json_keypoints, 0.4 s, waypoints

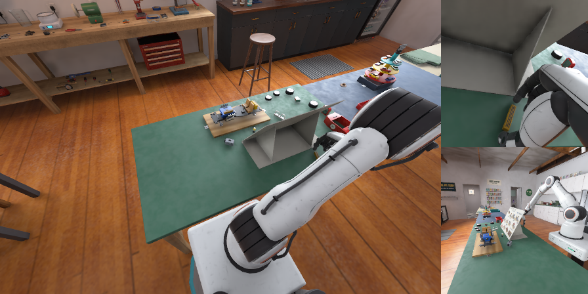R 270 -540 22, 8 20 -98, 93 -37 0, 45, tips 21 21 177, 21 112 178, 9 62 105, -14 57 94, -31 56 85. Base. Camera 9 124 733, 56 -24 -79, -39 -92 0
{"arm": {"points": [260.7, -564.4, 139.6, 239.8, -528.3, 22.5, 300.3, -552.6, 22.4], "thumb": [21.5, 20.5, 176.5], "index": [21.2, 112.1, 177.7], "middle": [9.2, 62.0, 105.0], "ring": [-13.9, 56.9, 94.0], "little": [-30.6, 55.7, 85.0]}, "base": [0.0, 0.0, 0.000]}

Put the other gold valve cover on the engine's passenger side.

{"arm": {"points": [260.4, -564.3, 137.7, 243.0, -529.9, 20.4, 296.7, -551.6, 20.3], "thumb": [20.7, 26.6, 176.5], "index": [21.2, 107.1, 177.7], "middle": [9.2, 62.0, 104.5], "little": [-30.3, 55.7, 85.1]}, "base": [-0.2, 0.0, 0.000]}
